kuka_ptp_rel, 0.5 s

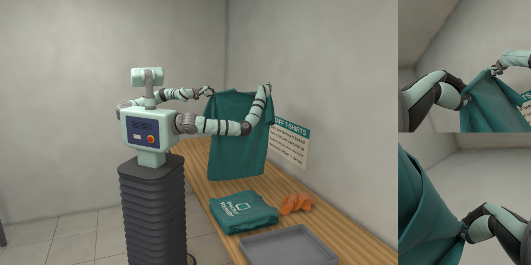R joints 43 71 6 76 82 -49 8, 588 -539 660, 79 0 -62, 62 0 79, 0, tips 14 36 103, 18 46 105, 3 43 103. L joints 108 4 -58 106 52 -114 133, 313 -259 660, 60 -55 -58, -59 18 -79, 0, tips 13 -39 102, 19 -47 105, 4 -46 103. Torso joints 424. Base. Camera -1220 -933 960, 85 43 -31, 45 -89 -1

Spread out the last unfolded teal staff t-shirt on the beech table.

R: PTP_REL {A1 2.59, A2 0.27, A3 -0.04, A4 -1.01, A5 0.47, A6 -2.24, A7 0.36}
L: PTP_REL {A1 1.76, A2 0.56, A3 1.45, A4 -0.88, A5 1.58, A6 0.40, A7 -0.97}
SET_torso({t1 -13.3})
